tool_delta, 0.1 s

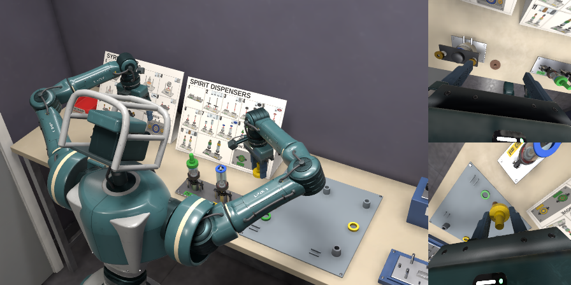R 67 1122 1246, 1 100 -1, -47 1 88, 40. L -361 1054 1522, 0 100 0, 85 0 -53, 110. Base. Camera 2175, -5 62 78, 100 7 0

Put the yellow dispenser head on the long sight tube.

R519530493499500483495 L500500500
